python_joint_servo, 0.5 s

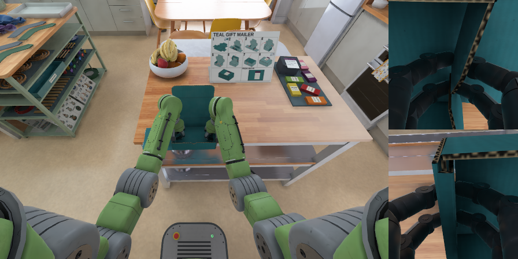R joints -12 8 31 71 132 129 55, 553 -100 23, 12 1 -99, 0 100 1, 4, tips 18 -12 144, 18 7 142, -18 8 143, -18 -11 143. L joints -13 0 57 45 38 -118 -37, 559 94 23, 11 0 -99, -2 100 0, 0, tips 18 8 144, 18 -6 144, -18 -6 143, -18 7 143. Torso joints 792. Base. Head 0 55. Camera 100 0 728, 58 0 -82, 0 -100 0
right.servo_j([-0.212, 0.133, 0.540, 1.244, 2.308, 2.259, 0.963])
right.gripper.move(0.004)
right.move_thumb(0.018, -0.012, 0.144)
right.move_index(0.018, 0.007, 0.142)
right.move_middle(-0.018, 0.008, 0.143)
right.move_ring(-0.018, -0.011, 0.143)
left.servo_j([-0.226, -0.003, 0.990, 0.784, 0.664, -2.053, -0.642])
left.gripper.move(0.000)
left.move_thumb(0.018, 0.008, 0.144)
left.move_index(0.018, -0.006, 0.144)
left.move_middle(-0.018, -0.006, 0.143)
left.move_ring(-0.018, 0.007, 0.143)
torso.move(0.792)
base.move(0.000, 0.000, 0.000)
head.move(-0.001, 0.959)

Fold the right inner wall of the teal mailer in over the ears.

right.servo_j([-0.202, 0.135, 0.559, 1.229, 2.292, 2.295, 0.911])
right.gripper.move(0.000)
right.move_thumb(0.018, -0.003, 0.140)
right.move_index(0.018, -0.005, 0.137)
right.move_middle(-0.018, -0.006, 0.137)
right.move_ring(-0.018, 0.005, 0.137)
left.servo_j([-0.224, -0.033, 1.045, 0.794, 0.695, -2.108, -0.616])
left.gripper.move(0.002)
left.move_thumb(0.018, 0.012, 0.144)
left.move_index(0.018, -0.010, 0.144)
left.move_middle(-0.018, -0.010, 0.144)
left.move_ring(-0.018, 0.011, 0.144)
head.move(0.002, 0.958)
